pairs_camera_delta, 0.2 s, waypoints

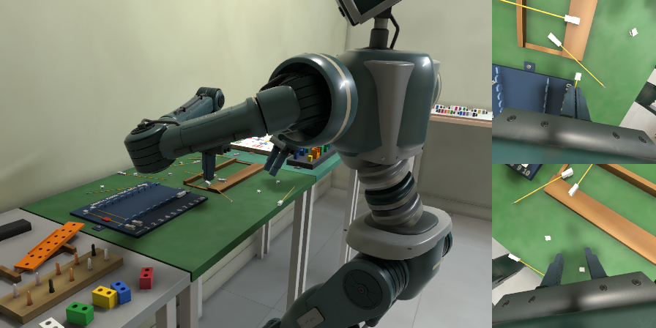R 75 16 1264, -46 88 12, -31 -29 90, 40. L -102 32 1126, -4 95 30, 87 18 -46, 1. Base. Camera 446, 4 -95 -30

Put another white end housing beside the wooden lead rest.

R: position x=+23 y=+2 z=+14 rotation rx=+0.8 ry=+8.4 rz=-1.6 | L: position x=+0 y=+0 z=+0 rotation rx=-0.2 ry=+0.2 rz=-0.2 grip=-1 | base forward=+0 left=+0 turn_left=+0.0
